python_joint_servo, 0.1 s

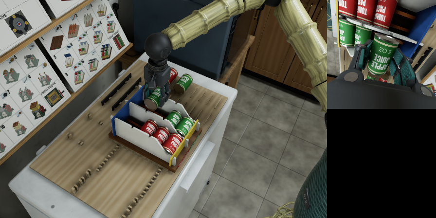R joints 133 52 48 106 -68 -79 -25, 708 -324 1025, 0 0 -100, 92 -39 0, 53. Torso joints 577. Camera 600 485 1884, 6 -66 -75, -99 -14 4
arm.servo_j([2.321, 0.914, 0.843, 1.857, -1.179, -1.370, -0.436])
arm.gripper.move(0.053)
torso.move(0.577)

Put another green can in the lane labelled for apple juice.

arm.servo_j([2.311, 0.915, 0.834, 1.861, -1.188, -1.355, -0.435])
arm.gripper.move(0.043)
